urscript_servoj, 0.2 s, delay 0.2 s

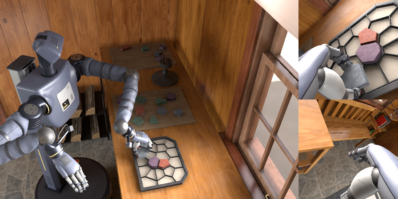R joints 66 98 -43 129 79 -81 50, 404 -417 1085, 0 0 -100, 96 -29 0, 96, tips 15 -12 123, 21 106 124, 4 106 125, -13 107 122, -28 104 102. L joints 91 2 -106 84 60 -93 119, 555 -33 886, -1 1 -100, -83 -56 1, 47, tips 16 -13 124, 24 -77 125, 6 -74 125, -10 -43 56, -22 -42 51. Torso joints 665. Base. Camera 940 -1029 2143, -25 72 -64, 94 33 0
servoj([1.1526, 1.7174, -0.7537, 2.2574, 1.3807, -1.4223, 0.8730]) # right
rq_move(0) # right
set_thumb([0.015, -0.012, 0.123]) # right
set_index([0.021, 0.106, 0.124]) # right
set_middle([0.004, 0.106, 0.125]) # right
set_ring([-0.013, 0.107, 0.122]) # right
set_little([-0.028, 0.104, 0.102]) # right
servoj([1.5813, 0.0287, -1.8419, 1.4685, 1.0463, -1.6160, 2.0849]) # left
rq_move(130) # left
set_thumb([0.016, -0.013, 0.124]) # left
set_index([0.024, -0.077, 0.125]) # left
set_middle([0.006, -0.074, 0.125]) # left
set_ring([-0.010, -0.043, 0.056]) # left
set_little([-0.022, -0.042, 0.051]) # left
set_torso([0.665])
set_base([0.000, 0.000, 0.0000])

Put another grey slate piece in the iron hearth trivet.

servoj([1.1557, 1.7163, -0.7494, 2.2550, 1.3858, -1.4271, 0.8702]) # right
servoj([1.5507, -0.0445, -1.8112, 1.3635, 1.0172, -1.6203, 2.0503]) # left
rq_move(169) # left
set_thumb([0.016, -0.027, 0.123]) # left
set_index([0.023, -0.070, 0.124]) # left
set_middle([0.006, -0.068, 0.124]) # left
set_ring([-0.011, -0.042, 0.056]) # left
set_torso([0.663])
set_base([0.000, 0.000, 0.0001])
